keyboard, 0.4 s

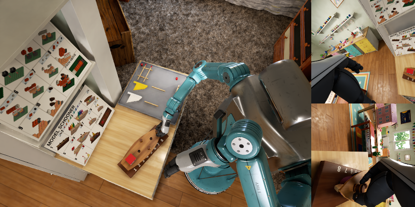R 8 1170 416, -58 81 -2, 5 1 -100, 13, tips 15 27 124, 15 67 125, 7 43 69. L 89 603 110, 0 100 0, 94 0 33, 96, tips 15 12 123, 21 -106 124, 4 -106 125. Base. Camera 1273, 0 88 47, 100 0 0

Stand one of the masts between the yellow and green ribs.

R> a4 r28 w10 e1 middle 0 0 2
